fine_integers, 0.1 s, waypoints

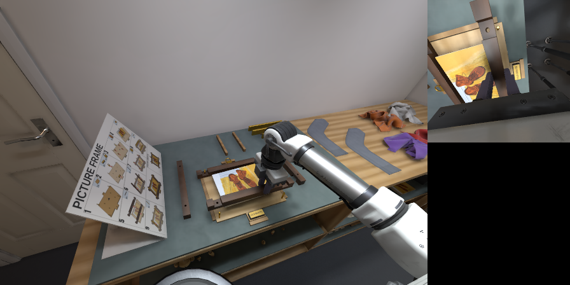R 520 -295 948, -1 -1 -100, -100 1 1, 25. Base. Camera 252 -25 1427, 74 -23 -64, -30 -96 0
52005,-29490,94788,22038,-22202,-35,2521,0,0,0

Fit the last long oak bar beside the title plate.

51574,-29563,94596,22047,-22215,-57,16,20,1,-1
